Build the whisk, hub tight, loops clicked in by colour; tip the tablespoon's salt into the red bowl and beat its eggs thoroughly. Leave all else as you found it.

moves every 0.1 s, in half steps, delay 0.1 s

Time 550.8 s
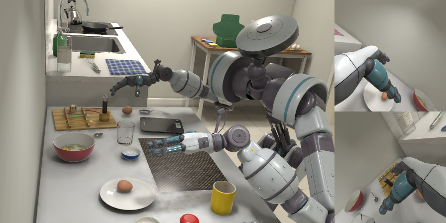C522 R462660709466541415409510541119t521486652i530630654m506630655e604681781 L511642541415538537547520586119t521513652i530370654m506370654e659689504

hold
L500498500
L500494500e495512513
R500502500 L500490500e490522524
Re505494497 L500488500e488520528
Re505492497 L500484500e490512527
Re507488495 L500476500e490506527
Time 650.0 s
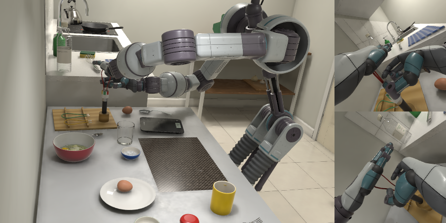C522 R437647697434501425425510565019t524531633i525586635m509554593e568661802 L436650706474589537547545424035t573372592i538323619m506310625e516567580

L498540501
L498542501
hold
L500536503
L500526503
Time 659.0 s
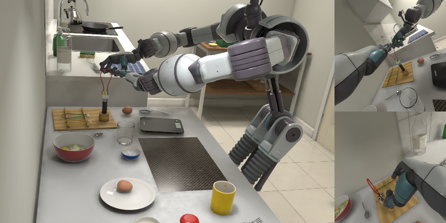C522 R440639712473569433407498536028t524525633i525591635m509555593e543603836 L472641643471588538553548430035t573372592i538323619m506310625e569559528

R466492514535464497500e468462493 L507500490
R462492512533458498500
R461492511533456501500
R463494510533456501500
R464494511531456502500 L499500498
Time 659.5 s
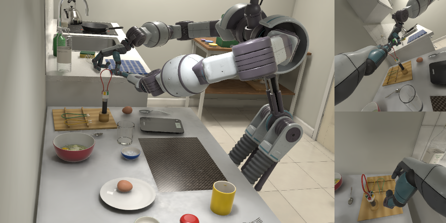C522 R433638717493588454400494503028t524525633i525591635m509555593e535594833 L474641641471588538553548430035t573372592i538323619m506310625e571558526

R463494510531456502500
R464498508531456502500
R464498504528456502500
R463502497525454504500
R462508485519452506500
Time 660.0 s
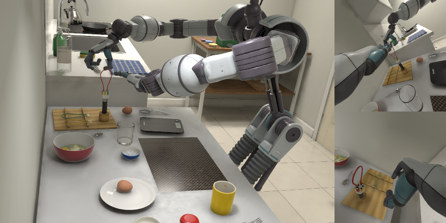C522 R424637720505598479407497463028t524525633i525591635m509555593e524592826 L474641641471588537553547430035t573372592i538323619m506310625e571557526

R462514478513450505500
R462514471509448506500e453506452
R462518468507446507500
R461518466506446508500
R463520465505446507500
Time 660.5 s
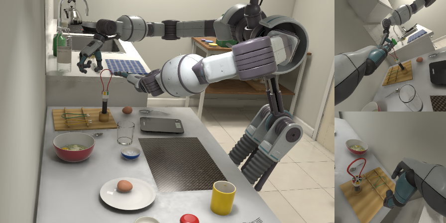C522 R415640714506600493434499425028t524525633i525591635m509555593e512594814 L474641641471588537553547430035t573372592i538323619m506310625e571557526

R463518465505448507500
R463518462505448507500
R467522460505448507500 L500500500
R474528457505448507500e454504415
R486538449503452505500e461506417
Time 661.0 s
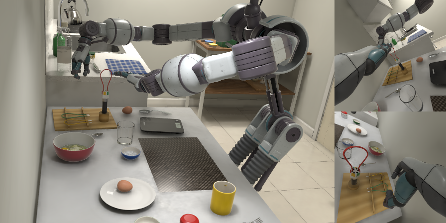C522 R405645705502600498476499403028t524525633i525591635m509555593e500598794 L474641641471588537553547430035t573372592i538323619m506310625e571557526

R497546438502456503500e465510417
R510558429501460502500
R515558425501462502500
R519562427503464500500
R519562434503468500500
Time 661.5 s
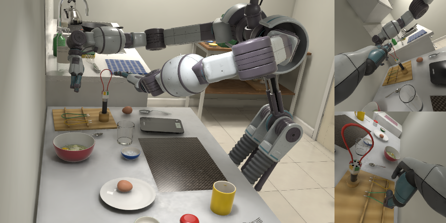C522 R405658689500600500515500401028t524525633i525591635m509555593e492602772 L474641641471588537553547430035t573372592i538323619m506310625e571557526

R521560450500478500500
R520558466500486500500
R517556483e504520482
R516552488e507518493
R514546492500500500500e507520500
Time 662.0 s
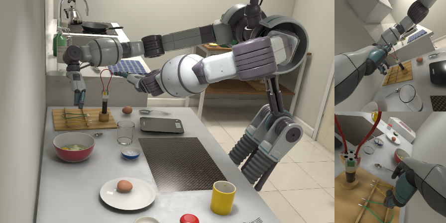C522 R411674677500600500533500406028t524525633i525591635m509555593e491608759 L474641641471588538553547430035t573372592i538323619m506310625e571557526

R514542492e507522500
R509530496e506514501
R503514498
R503506500
R503504500
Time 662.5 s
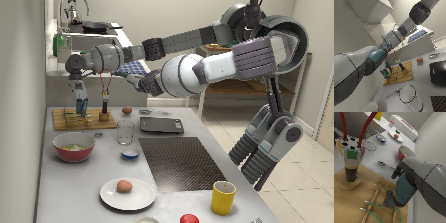C522 R413682675500600500533500406028t524525633i525591635m509555593e492612759 L474641641471588538553548430035t573372592i538323619m506310625e571557526

hold
hold
R500504500
R500508500
R500516500
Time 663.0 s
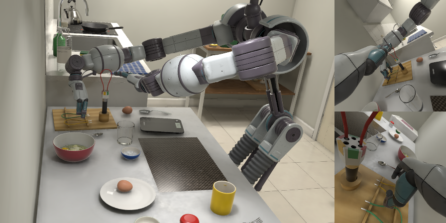C522 R414683676500600500533500406028t524525633i525591635m509555593e492612759 L474641641471588538553547430035t573372592i538323619m506310625e571557526

R500522500500502500500
R500526500
R500526500
R499522498
R500520500500502500500
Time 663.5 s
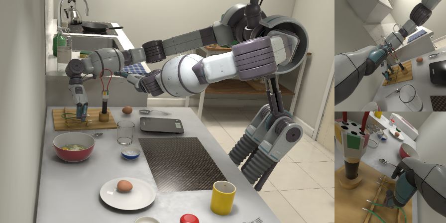C522 R414689675500600500533500405028t524525633i525591635m509555593e493615757 L474641641471588538553547430035t573372592i538323619m506310625e571557526

R500516500
R500512500
R500508500
hold
R500504500
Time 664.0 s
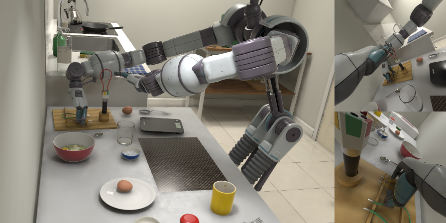C522 R413692675500600500532500405028t524525633i525591635m509555593e493616755 L474641641471588538553547430035t573372592i538323619m506310625e571557526

hold
hold
R500500500
Rt500502500i500498500
Rt500505500i500495500
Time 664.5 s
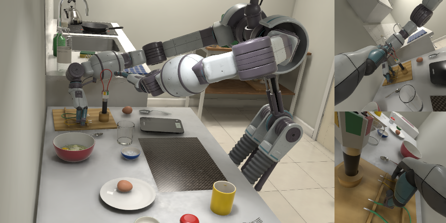C522 R414693675500600500532500405028t524525633i525591635m509555593e494616755 L474641641471588538553547430035t573372592i538323619m506310625e571557526

hold
Rt500504500i501495500
Rt500503500i501495500
Ri501495500
Rt500502500i500495500
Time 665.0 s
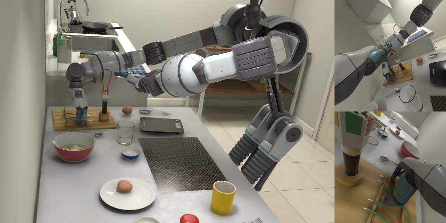C522 R413693675500600500532500405019t524530633i526585635m509555593e494616755 L474641641471588538553547430035t573372592i538323619m506310625e571557526

Rt500503500i500495500
Rt500503500i500495500
Rt500499500i500499500
Rt500501499i500499499m500500498
Rt500502498i500498498m500499496
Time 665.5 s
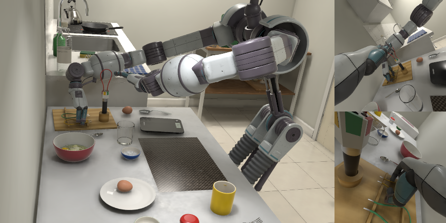C522 R414693675500600500532500405014t524532634i526579636m509555593e494616755 L474641641471588538553548430035t573372592i538323619m506310625e571557526

Rt500504499i500497499
Rm500500496
Rm500500496
Rt500503499i501496499m500500496
Rm500500496
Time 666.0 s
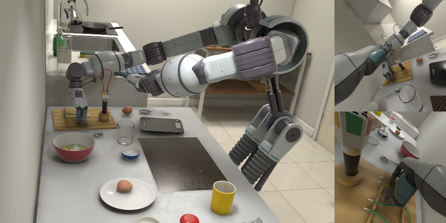C522 R413693676500600500532500405012t524534633i526579635m509554587e494616755 L474641641471588538553547430035t573372592i538323619m506310625e571557526

Rm500500496
hold
Rm500501497
hold
R500498500
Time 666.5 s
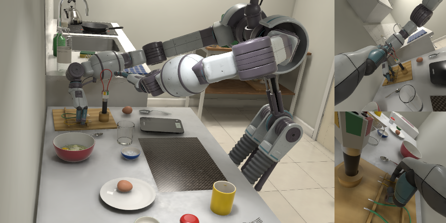C522 R413693675500600500532500405011t524535633i527578635m509555582e494616755 L474641641471588538553547430035t573372592i538323619m506310625e571557526

R500494500
R500492500t500502500i500496499
R500488500
R500486500
R499484498t500504499i501496499
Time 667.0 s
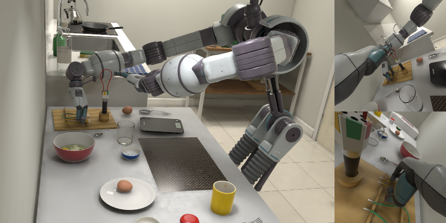C522 R414691675500600500532500405011t524535633i526577635m509555581e493616756 L474641641471588538553547430035t573372592i538323619m506310625e571557526

R500482500t500503499i500497499m500500501
R500480500t500502499m500500502
R498486501m500499503
Rm500499503
R500500500
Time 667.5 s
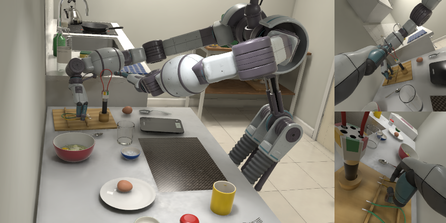C522 R413687675500600500532500405010t524535634i526577635m509555582e493615758 L474641641471588538553548430035t573372592i538323619m506310625e571557526

hold
R500498500
R498488501
R497474502
R495452503e493474515
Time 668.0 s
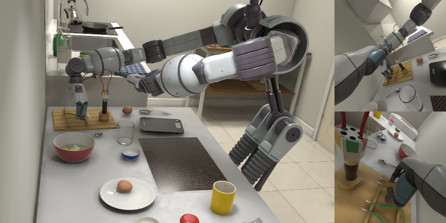C522 R413686675500600500532500405010t524535634i526577635m509554584e493614758 L474641641471588538553547430035t573372592i538323619m506310625e571557526

R491434504e493466517
R489416505498500504500e491464526
R491410509497500507500e496466535
R491400511494498516500e501466553
R490396514492498523500e508468563
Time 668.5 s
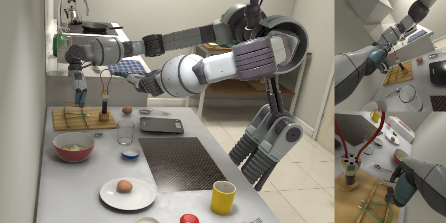C522 R411668677497600499532500405010t524535634i526577635m509554584e491607764 L474641641471588538553548430035t573372592i538323619m506310625e571557526

R493396517489498530500e515472573
R494396519489500533500e519476575
R498402518487500534500e522480575
R504410517487500534500
R510420515488502535500
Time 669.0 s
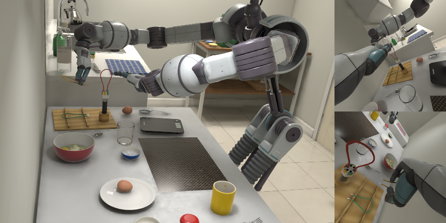C522 R408641681471595491532501405010t524535634i526577635m509554584e495599782 L474641641471588538553548430035t573372592i538323619m506310625e571558526

R518428514488504535500
R522436514488504535500
R524438513490504537500
R524442513490504537500
R524446513490506537500e541494561
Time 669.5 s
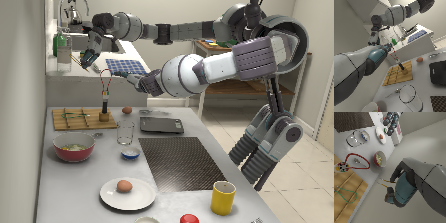C522 R411622684442580484529501404010t524535634i526577635m509554584e504598800 L474641641471588538553548430035t573372592i538323619m506310625e571558526

R528460515491508536500
R532470514491510536500
R537482513493510535500
R541490513494512536500
R543492511494512536500
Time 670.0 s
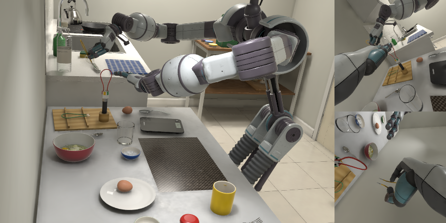C522 R418611688419556484521502402010t524535634i526577635m509554584e514598814 L474641641471588538553548430035t573372592i538323619m506310625e571558526

R541492513494512536500
R540494511496514535500
R540498511494516533500t500503499
R540504508496518532500
R539510506495520531500i501496499m500501499
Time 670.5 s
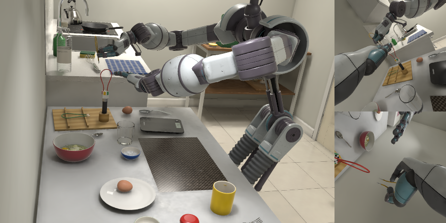C522 R428607691404528492508501400010t524535634i526577635m509554584e527611821 L474641641471588538553548430035t573372592i538323619m506310625e571558526

R537516503494520526500m500501498
R534518503496520522500t501504498m500501497
R524514503497516517500
R516510501498512511500
R507506503t500503499i500497498
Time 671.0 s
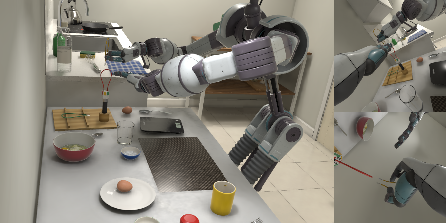C522 R437609693400507507493496400010t525535633i527577636m509555582e538632816 L474641641471588538553548430035t573372592i538323619m506310625e571558526

Rt500502499
R500502500m500499502
Rm500499503
hold
Rm500500502
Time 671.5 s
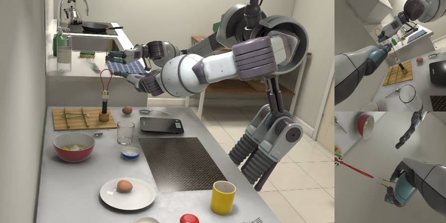C522 R438610694401505509490496401010t525535633i526577635m509555583e540636814 L474641641471588538553547430035t573372592i538323619m506310625e571557526

R498502501
R500504503500500497500
R501508504500498493500
R501512504499496488500
R499522506499496488500
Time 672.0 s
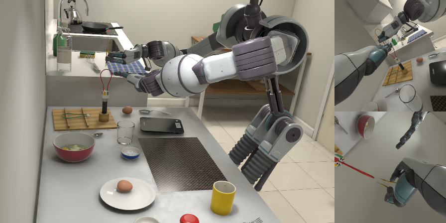C522 R438611694401507509491496401010t525535633i526577635m509555585e539634815 L474641641471588538553547430035t573372592i538323619m506310625e571557526

R498530504
R498540504499498496500
R498544501
R498548501
R500552500
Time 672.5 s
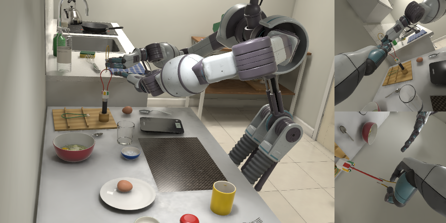C522 R437619695401513507493496400010t525535633i526577635m509555585e542634817 L474641641471588538553548430035t573372592i538323619m506310625e571557526

R500554500
R500554500
R499548498
R500542497e519518492
R500534497e514514492
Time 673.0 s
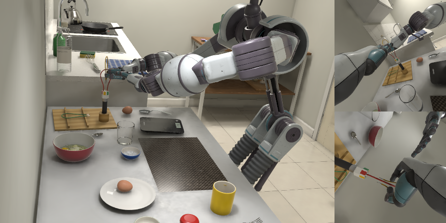C522 R437633695401513507493496400010t525535633i526577635m509555585e548641815 L474641641471588538553547430035t573372592i538323619m506310625e571557526

R500528497e513514493
R502522499e509512496
R502514499e506508498
R500506500e503504498
R500504500e502502499
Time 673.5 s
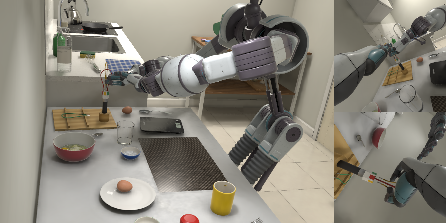C522 R437639694401513507493496400010t525535634i526577635m509555585e551645813 L474641641471588538553548430035t573372592i538323619m506310625e571557526

hold
hold
hold
R499502498502502503500
R499506498503502508500
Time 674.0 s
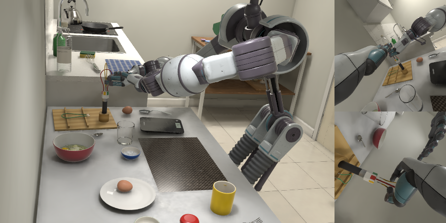C522 R437640694401513507493496400010t525535634i526577635m509555585e551645813 L474641641471588538553547430035t573372592i538323619m506310625e571557526

R502508499503502508500
R502508499502502506500
R500506500
hold
R500502500
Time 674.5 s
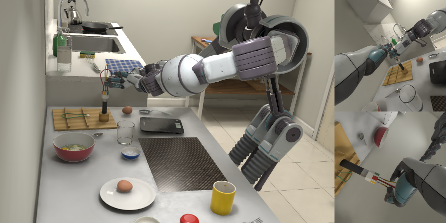C522 R437641694401508509491498400010t525535634i526577635m509555585e554649811 L474641641471588538553547430035t573372592i538323619m506310625e571557526

hold
hold
hold
R500502500
R501504502
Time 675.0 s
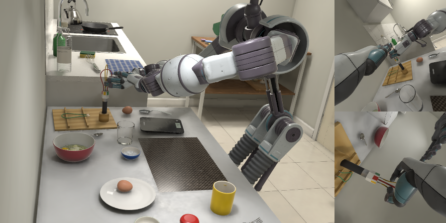C522 R437642694401508509491498400010t525535634i526577635m509555585e554649811 L474641641471588538553547430035t573372592i538323619m506310625e571557526

R501508502
R500508500
R500510500
R500510500
R500510500
